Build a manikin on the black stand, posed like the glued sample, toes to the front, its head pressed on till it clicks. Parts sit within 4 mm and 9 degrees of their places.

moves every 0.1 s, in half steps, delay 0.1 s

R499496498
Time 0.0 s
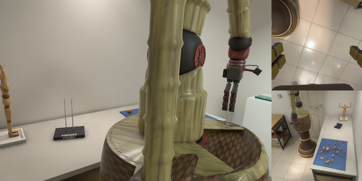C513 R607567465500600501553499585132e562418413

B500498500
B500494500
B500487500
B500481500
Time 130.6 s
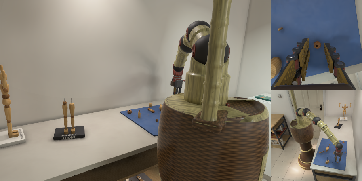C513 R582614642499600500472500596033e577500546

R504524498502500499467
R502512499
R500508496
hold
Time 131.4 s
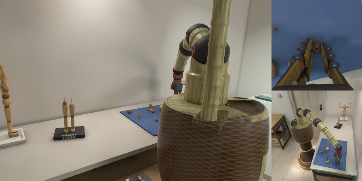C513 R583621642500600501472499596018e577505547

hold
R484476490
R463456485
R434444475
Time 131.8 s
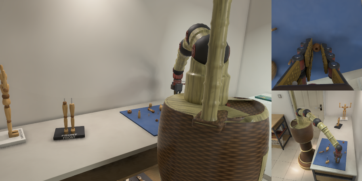C513 R582620642500600501473499596018e576504547

R413452461e453454486
R404462448
R407464440
R412466432
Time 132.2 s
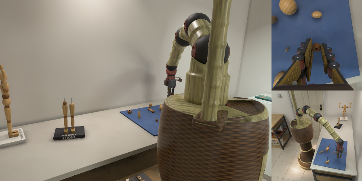C513 R564610634500600502472498596018e565485541

R415466429
R414466427
R414468427
R414468427
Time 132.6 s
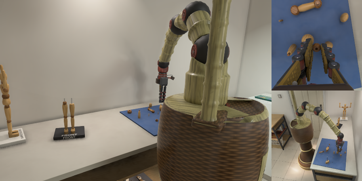C513 R549605622500600502472498596018e558474535

R414468427
R414468427
R414468427
R414468427
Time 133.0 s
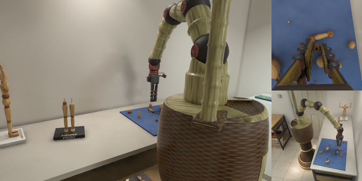C513 R531600608500600502473498596018e549463527

R415466429
R415468429
R415468429
R414470427
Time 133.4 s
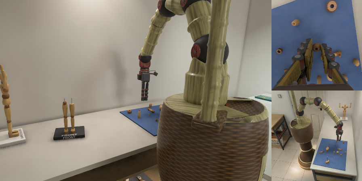C513 R514594594500600502473498596018e541455518

R414468427
R413468430
R413468430
R415468429
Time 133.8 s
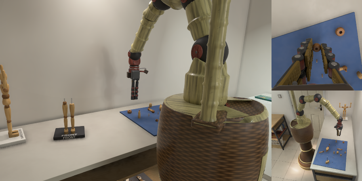C513 R496588579500600502473498596018e532448509

R414468427
R414468427
R414468427
R415468429
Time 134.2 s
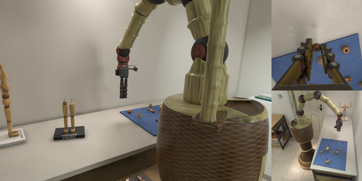C513 R479583565500600501473499596018e525443500

R413468430
R413468430
R415468429
R415468429500500500500
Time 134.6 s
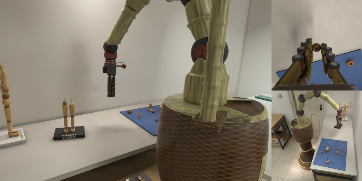C513 R461577551500600501473499596018e518440492

R415470429
R413470430
R414470432
R416470431
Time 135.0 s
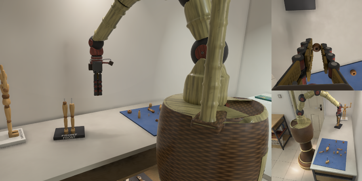C513 R444572537500600502473498596018e510439484

R416468431
R417468430
R422474434
R436482449
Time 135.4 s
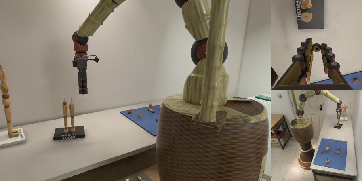C513 R426566522500600501473499596018e503439477

R457494464
R478502482
R494506492
R502504499
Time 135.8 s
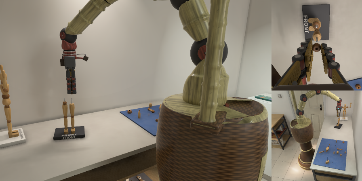C513 R416565514500600501473499596018e498441473

hold
hold
hold
hold
R504498503
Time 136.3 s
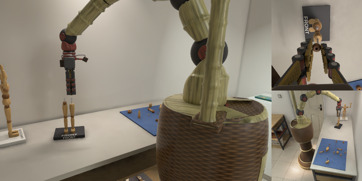C513 R416566514500600501473499596018e497442473

R507498505
hold
R506496504
hold
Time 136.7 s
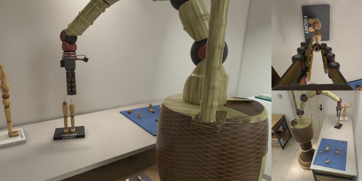C513 R416566514500600501473499596018e498442474

hold
hold
R500504500
R497512499499500503500
R497516499
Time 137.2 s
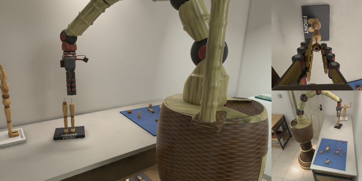C513 R416567514499600501473499596018e497443474

R501512502
R503506501
R504504500
R504504500
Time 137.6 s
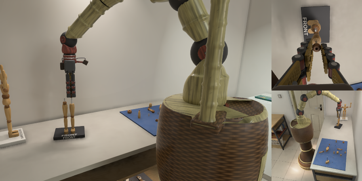C513 R415569515499600500473499596018e496444474

R504504500
R503504501
R503504501
hold
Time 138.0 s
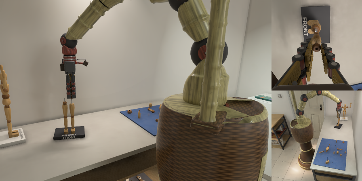C513 R415571514499600500473499596018e496445475

hold
hold
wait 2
R503512501
R503526501
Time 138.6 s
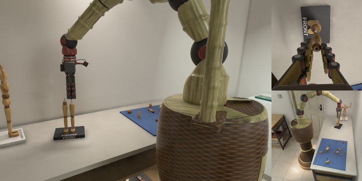C513 R415571514499600501473499596018e496445475

R503532501
R503522501500500500515
R504514500
R504506500
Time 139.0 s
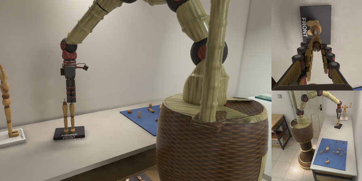C513 R415577515499600500473500596018e494448476

R503500501
hold
hold
hold
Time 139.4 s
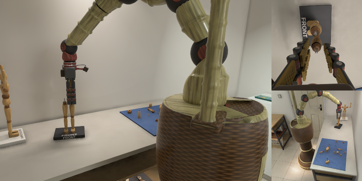C513 R415578515499600500473499596033e494449476

R525482505
R549468513
R582470525
R604488533498502501500
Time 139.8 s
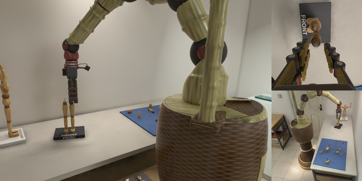C513 R419576516499600501473499596033e497445476

R615500545498504501500
R609504552499506498516
R607504556501508497500
R607504556501508497500
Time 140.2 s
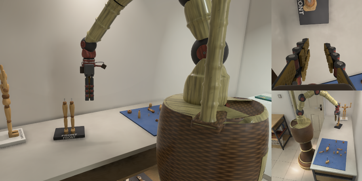C513 R442575526498600500476500597033e511438480

R608502558500508500500
R609502557500508500500
R609504557499508498500
R608504558501506497500
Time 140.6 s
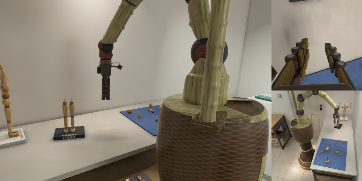C513 R461576536498600500480500598039e519435484

R607504556501506497500
R605504557502508499500
R607504556502508499500
R607502556502508499500
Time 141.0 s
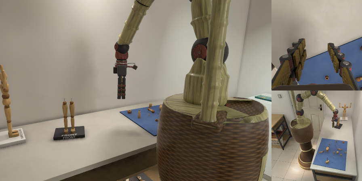C513 R482578548498600500485500599049e529433490

R606502554501508497500
R604504555501508497500
R605504557501508497500
R605502557502508499500
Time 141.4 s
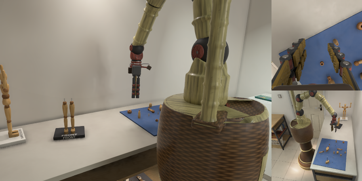C513 R503579559498600500490500600049e538434496

R605502557502508499500
R604504555502506499500
R604504555501506497500
R604502555501508497500
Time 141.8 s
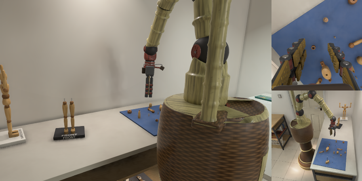C513 R524581571498600500495500600049e548435502

R604502555501508497500
R605504557502508499500
R605504557502508499500
R607502556502508499500
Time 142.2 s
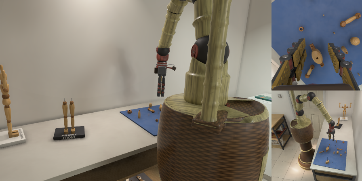C513 R545582583498600500500500600049e558438509

R606502554501508497500
R604502555501508497500
R602502556502508499500
R605504557502506499500
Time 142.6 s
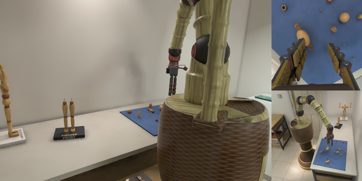C513 R569583596498600500507500600049e571445518

R607504556502506499500
R606504554501508497500
R604504555501508497500
R598504551502508499500
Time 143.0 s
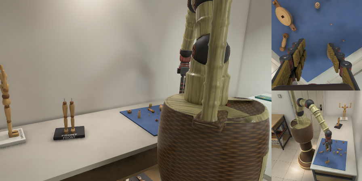C513 R587584606498600500511500599049e579451523

R579508541
R556512527502504499500
R530512514
R512508505
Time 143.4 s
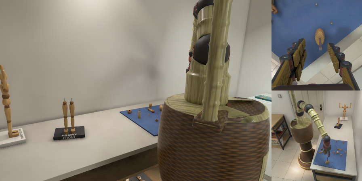C513 R604587616498600500515501599049e588460529

R502502499
hold
R503498496
Re497520499
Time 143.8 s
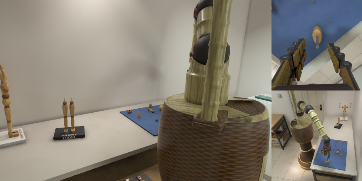C513 R605588617499600500515500599049e588461530

hold
hold
hold
hold
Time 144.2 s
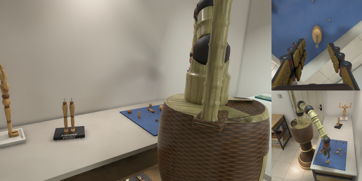C513 R606589617499600500515500599049e588462530

R500496496
R497494495
R496494493
hold
hold
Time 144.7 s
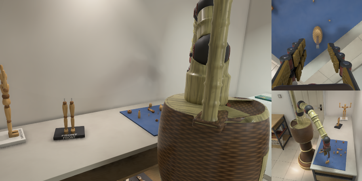C513 R605588616499600500515500599049e588461529

hold
R504522500502500499500
R507550501
R508578498
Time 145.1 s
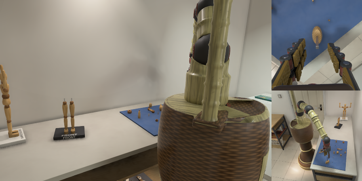C513 R605593616499600501515499599049e589465531

R504586500
R501592497
R498588496502500499500
R500572496
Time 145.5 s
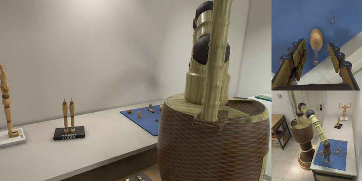C513 R606611617499600500515500599049e590477535

R500552496502500499460
R501530497502500499460
R500516496502500499460
R501504497
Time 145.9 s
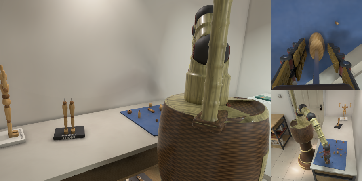C513 R606620617500600501515499599043e590483537

R500500496500500500460
R499496498500500500464
hold
hold
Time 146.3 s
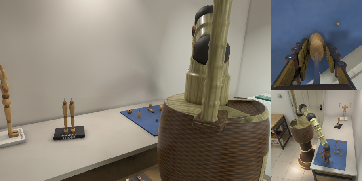C513 R606620617500600501515499599035e590483537

R501496497
hold
hold
R483476488500498500500
R463458476
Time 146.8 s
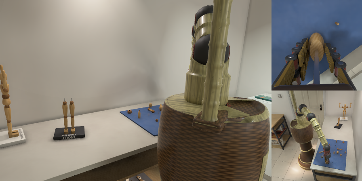C513 R605620616500600501515500599035e589482537

R432448463502496499500
R411456449500494500500
R398464444498492501500
R398466444498494501500
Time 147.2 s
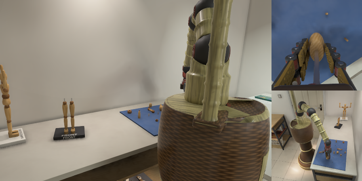C513 R589611608500600502511498599035e580469531

R399468446498494501500
R400468445498494501500
R400466443498492501500
R398466444498494501500
